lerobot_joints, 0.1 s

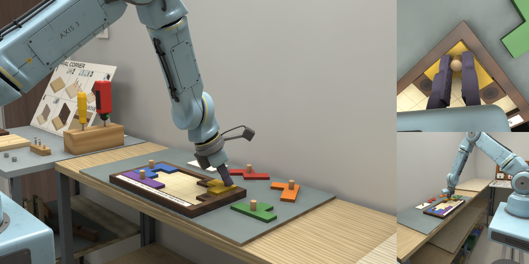R joints 17 47 14 109 90 -21 115, 623 -94 54, 40 -21 -89, -46 -89 0, 13. Torso joints 538. Base. Camera -116 -781 413, 66 71 -23, 73 -68 1
{"j1.pos": 16.5, "j2.pos": 46.9, "j3.pos": 14.0, "j4.pos": 109.3, "j5.pos": 89.6, "j6.pos": -21.4, "j7.pos": 115.4, "grip.pos": 18, "t1.pos": 537.6, "forward.pos": 0.0, "left.pos": 0.0, "turn_left.pos": 0.0}

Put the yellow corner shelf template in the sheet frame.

{"j1.pos": 16.5, "j2.pos": 47.5, "j3.pos": 13.9, "j4.pos": 109.3, "j5.pos": 87.9, "j6.pos": -21.5, "j7.pos": 117.2, "grip.pos": 14, "t1.pos": 537.6, "forward.pos": 0.0, "left.pos": 0.1, "turn_left.pos": 0.0}
